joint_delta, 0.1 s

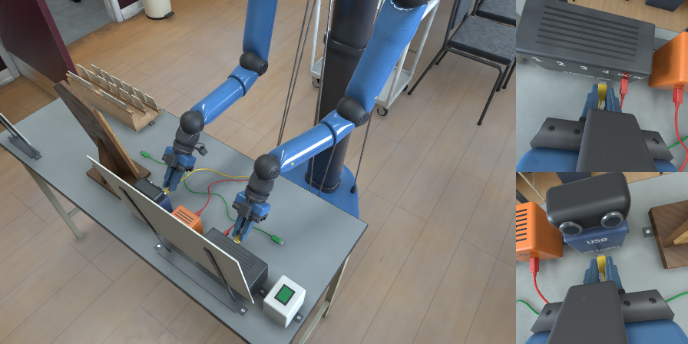R joints 0 7 83 0 -50 0, 618 -215 54, 64 0 -77, 0 -100 -1, 16. L joints -18 13 77 -12 -55 21, 624 83 54, 59 -1 -81, 0 -100 0, 16. Torso joints 737. Base. Camera 1048 477 1035, -51 -39 -77, -60 80 -1

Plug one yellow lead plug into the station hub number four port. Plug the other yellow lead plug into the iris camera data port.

R500510488500502500484 L504510487502504497484 B500500500
